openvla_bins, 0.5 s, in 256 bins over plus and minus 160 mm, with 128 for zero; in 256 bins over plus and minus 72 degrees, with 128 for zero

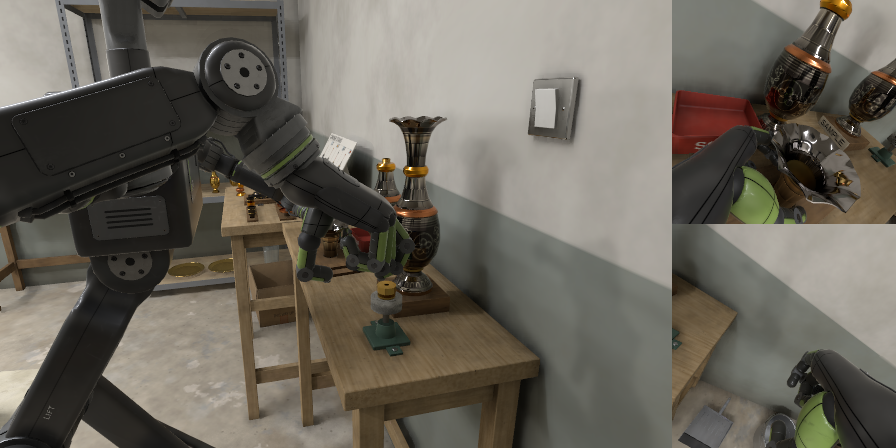R 18 63 435, 2 95 30, 100 -4 6, 26, tips 17 18 106, 16 76 108, 6 44 74, -10 40 66, -21 39 59. L -16 46 1155, 6 71 -70, -100 3 -5, 56, tips 15 -11 124, 24 -82 125, 7 -82 125, -10 -40 66, -21 -39 60. Base. Camera 429, -2 -96 -30

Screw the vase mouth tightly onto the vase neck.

128 128 128 128 128 128 70 128 128 128 128 128 128 128 128 128 128 128 128 128 128 128 128 132 120 128 128 127 149 128 128 128 128 128 128 128 128 128 128 128 128 128 128 128 128 128 128
